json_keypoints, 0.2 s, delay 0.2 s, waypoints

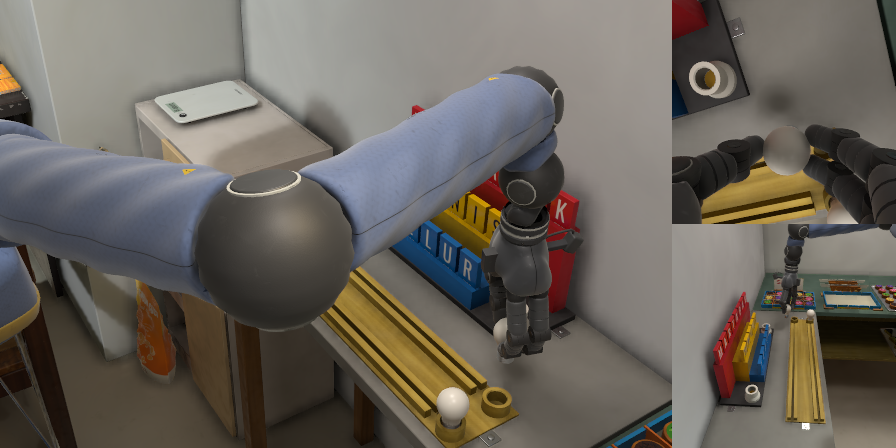R 559 -748 103, 11 5 -99, -58 -81 -11, 34, tips 0 -28 177, 15 28 178, -15 28 178. Camera -241 -1166 841, 61 57 -54, 68 -73 0
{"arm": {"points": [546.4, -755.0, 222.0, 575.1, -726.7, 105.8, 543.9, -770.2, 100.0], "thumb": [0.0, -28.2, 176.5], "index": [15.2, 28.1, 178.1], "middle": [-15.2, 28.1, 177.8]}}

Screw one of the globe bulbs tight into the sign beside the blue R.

{"arm": {"points": [578.7, -743.9, 227.8, 596.7, -716.1, 110.8, 581.8, -752.7, 106.6], "thumb": [0.0, -18.9, 173.6], "index": [15.2, 19.4, 176.2], "middle": [-15.2, 20.8, 175.9]}}
